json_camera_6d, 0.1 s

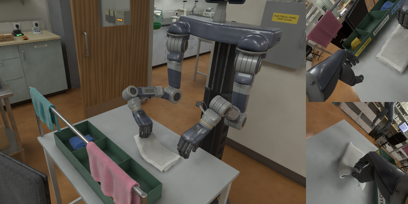R -36 173 1212, 0 91 42, 65 32 -69, 4, tips 15 35 125, 20 55 126, 4 54 125, -13 48 122, -28 50 109. L 151 210 973, -4 89 46, 92 -15 37, 43, tips 15 -18 124, 21 -76 125, 4 -76 125, -13 -76 122, -27 -78 109. Base. Camera 794, 4 -89 -46
{"right": {"position": [-0.036, 0.173, 1.212], "rotation": [0.763, -0.274, 0.585, 0.646, 0.317, -0.695], "gripper": 0.004, "thumb": [0.015, 0.035, 0.125], "index": [0.020, 0.055, 0.126], "middle": [0.004, 0.054, 0.125], "ring": [-0.013, 0.048, 0.122], "little": [-0.028, 0.050, 0.109]}, "left": {"position": [0.151, 0.210, 0.973], "rotation": [-0.399, -0.440, 0.805, 0.916, -0.152, 0.371], "gripper": 0.043, "thumb": [0.015, -0.018, 0.124], "index": [0.021, -0.076, 0.125], "middle": [0.004, -0.076, 0.125], "ring": [-0.013, -0.076, 0.122], "little": [-0.027, -0.078, 0.109]}, "base": [0.000, 0.000, 0.000]}

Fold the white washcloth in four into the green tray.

{"right": {"position": [-0.028, 0.157, 1.192], "rotation": [0.780, -0.266, 0.567, 0.626, 0.339, -0.702], "gripper": 0.000, "thumb": [0.018, 0.059, 0.115], "index": [0.020, 0.042, 0.121], "middle": [0.004, 0.049, 0.123], "ring": [-0.013, 0.048, 0.121], "little": [-0.028, 0.050, 0.109]}, "left": {"position": [0.151, 0.210, 0.973], "rotation": [-0.398, -0.440, 0.805, 0.916, -0.152, 0.371], "gripper": 0.043, "thumb": [0.015, -0.018, 0.124], "index": [0.021, -0.076, 0.125], "middle": [0.004, -0.076, 0.125], "ring": [-0.013, -0.076, 0.121], "little": [-0.028, -0.078, 0.109]}, "base": [0.000, 0.000, 0.000]}
